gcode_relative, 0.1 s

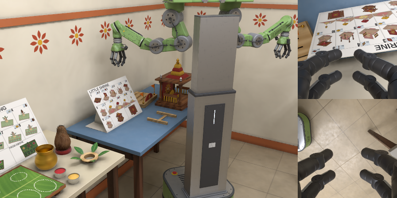R 155 -707 401, 0 0 -100, 9 -100 0, 40, tips 18 -28 147, 18 28 147, -18 27 147, -18 -27 147. L 312 506 386, 0 0 -100, -53 85 0, 16, tips 19 16 147, 18 -16 147, -18 -16 146, -18 16 146. Base. Camera -1777 885 895, 90 -26 -34, -28 -96 0

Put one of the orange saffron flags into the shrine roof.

T1 G91 G1 X0.0 Y0.0 Z0.0 A0.0 B0.0 C0.0 S40.0
T2 G91 G1 X18.0 Y-15.1 Z-6.8 A0.0 B0.1 C2.0 S16.3
